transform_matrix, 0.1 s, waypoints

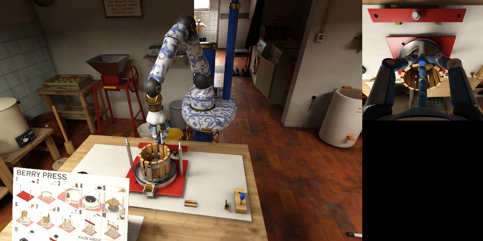R 428 -187 978, 4 2 -100, 51 86 4, 25, tips 0 -21 147, 17 10 146, -18 11 146. Base. Camera 1187 55 1545, -84 -14 -52, -15 99 -3
matrix: -0.861 0.508 0.038 0.428 0.509 0.861 0.023 -0.187 -0.021 0.039 -0.999 0.978; gripper: 0.025; thumb: 0.000 -0.021 0.147; index: 0.017 0.010 0.146; middle: -0.018 0.011 0.146
base: 0.000 0.000 0.000

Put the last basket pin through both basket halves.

matrix: -0.789 0.614 0.032 0.451 0.615 0.788 0.024 -0.154 -0.011 0.039 -0.999 1.026; gripper: 0.030; thumb: 0.000 -0.023 0.146; index: 0.020 0.012 0.147; middle: -0.020 0.011 0.146
base: 0.000 0.000 -0.001
